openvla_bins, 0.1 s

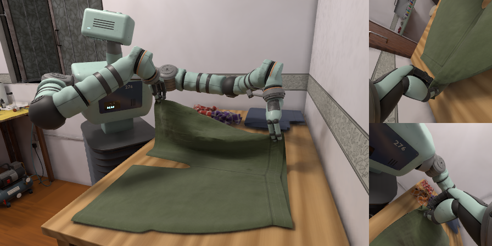R -91 -85 871, 13 85 51, 33 -52 79, 0, tips 13 36 103, 17 47 105, 4 44 104. L 286 43 727, 32 88 35, 31 -44 84, 1, tips 17 -35 103, 19 -50 105, 4 -47 104. Base. Camera 1160, -4 -95 -31

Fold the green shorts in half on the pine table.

126 127 121 129 129 127 0 128 128 128 128 128 128 128 128 128 127 127 126 129 128 127 0 128 128 128 128 128 128 128 128 128 128 128 128
